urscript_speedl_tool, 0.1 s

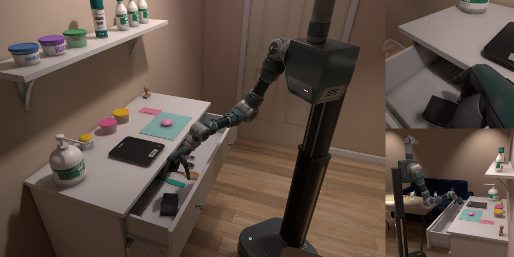R -72 799 931, 1 84 -55, -100 1 0, 64, tips 15 -7 124, 15 100 125, 6 43 74, -10 40 66, -21 39 60. Camera 1727, 0 51 86, 100 0 0

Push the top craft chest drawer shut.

speedl(in_tool([0.103, -0.074, -0.163, -0.10, 0.00, 0.07]), a=5)
rq_move(87)
set_thumb([0.000, 0.000, 0.000])
set_index([0.000, 0.000, 0.000])
set_middle([0.000, 0.000, 0.000])
set_ring([0.000, 0.000, 0.000])
set_little([0.000, 0.000, 0.000])
